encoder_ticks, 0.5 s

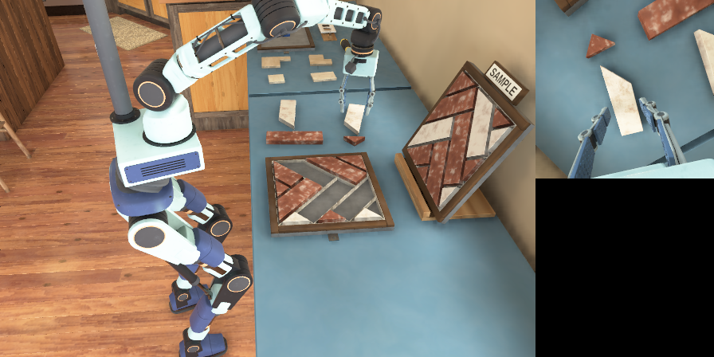R joints -149 -55 -126 77 -45 70 152, 618 -7 906, -1 0 -100, -81 58 1, 64. Torso joints 320. Base. Camera -28 -1061 1609, 24 74 -63, 94 -33 -3
353,1423,612,2930,1541,2843,3772,64,320,0,0,2048

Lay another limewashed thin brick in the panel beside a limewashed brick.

354,1414,605,2941,1533,2823,3780,64,320,0,0,2048
